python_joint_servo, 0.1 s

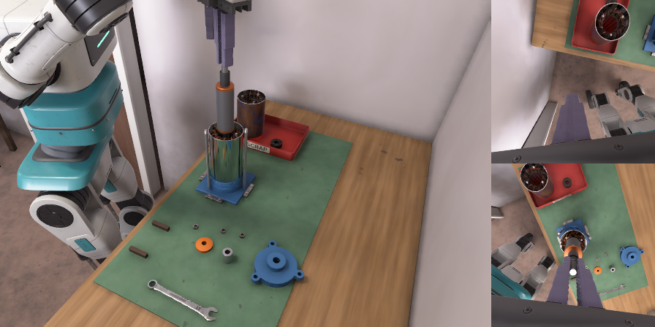R joints 130 24 -102 83 -55 99 25, 449 -109 393, 0 0 -100, 55 -84 0, 12. L joints 128 59 -107 112 -67 98 45, 393 274 301, 0 0 -100, -12 -99 0, 0. Torso joints 385. Base. Camera 471 -867 737, 3 76 -65, 100 -2 2
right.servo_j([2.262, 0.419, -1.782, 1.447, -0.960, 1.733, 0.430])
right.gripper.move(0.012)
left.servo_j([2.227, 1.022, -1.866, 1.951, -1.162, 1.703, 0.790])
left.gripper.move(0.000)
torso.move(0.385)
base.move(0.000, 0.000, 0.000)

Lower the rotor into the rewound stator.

right.servo_j([2.254, 0.430, -1.799, 1.482, -0.965, 1.702, 0.440])
right.gripper.move(0.000)
left.servo_j([2.229, 1.025, -1.866, 1.957, -1.163, 1.703, 0.792])
